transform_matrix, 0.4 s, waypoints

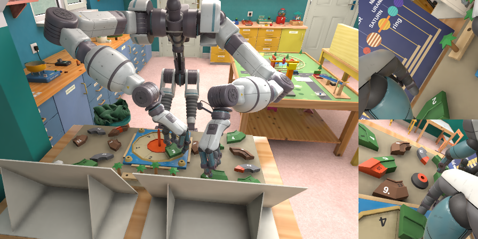R 685 79 56, -1 0 -100, 39 92 0, 31, tips 21 23 153, 22 92 154, 9 55 79. L 804 230 77, 11 22 -97, -92 39 -1, 33, tips 22 -21 153, 22 -95 154, 9 -55 93. Base. Camera 1430 183 648, -85 -10 -52, -12 99 0
right matrix: -0.921 0.390 -0.010 0.685 0.390 0.921 0.000 0.079 0.009 -0.004 -1.000 0.056; gripper: 0.031; thumb: 0.021 0.023 0.153; index: 0.022 0.092 0.154; middle: 0.009 0.055 0.079
left matrix: -0.379 -0.919 0.106 0.804 -0.893 0.393 0.218 0.230 -0.242 -0.012 -0.970 0.077; gripper: 0.033; thumb: 0.022 -0.021 0.153; index: 0.022 -0.095 0.154; middle: 0.009 -0.055 0.093
base: 0.000 0.000 0.000

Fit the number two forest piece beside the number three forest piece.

right matrix: -0.920 0.392 -0.016 0.683 0.392 0.920 -0.001 0.075 0.014 -0.007 -1.000 0.052; gripper: 0.016; thumb: 0.022 0.036 0.151; index: 0.024 0.080 0.152
left matrix: -0.375 -0.919 0.120 0.802 -0.891 0.393 0.227 0.230 -0.256 -0.021 -0.966 0.042; thumb: 0.022 -0.021 0.154
base: 0.000 0.000 -0.001
